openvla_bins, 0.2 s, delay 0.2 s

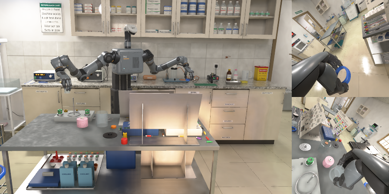R -602 -64 1857, 0 97 24, 71 17 -68, 34, tips 17 21 124, 26 71 125, 6 71 124, -14 43 56. L 448 -189 2554, -2 97 25, -63 -20 75, 50, tips 17 -13 123, 27 -80 124, 6 -79 124, -14 -43 56. Base. Camera 656, 2 -97 -24

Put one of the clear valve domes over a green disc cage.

108 155 144 128 131 127 51 128 128 128 128 128 128 128 128 128 128 128 128 128 128 128 128 128 128 92 127 128 128 128 128 128 127 128 129 128 128 128 128 128 128
